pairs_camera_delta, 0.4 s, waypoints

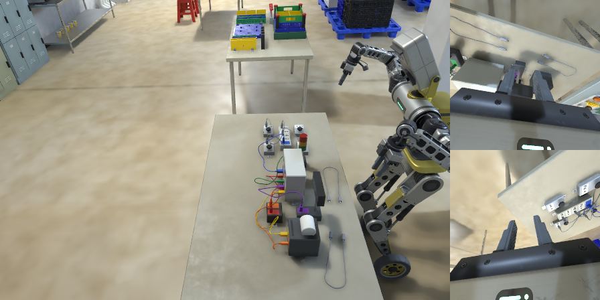R 687 -403 1992, -27 75 60, -37 50 -78, 34. L 620 83 1372, -26 77 59, -3 60 -80, 34. Base. Camera 1208, -7 -80 -60

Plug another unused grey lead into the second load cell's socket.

R: position x=+0 y=+0 z=+0 | L: position x=-30 y=+12 z=+64 rotation rx=-14.2 ry=+16.8 rz=+8.0 | base forward=+0 left=+0 turn_left=+0.0
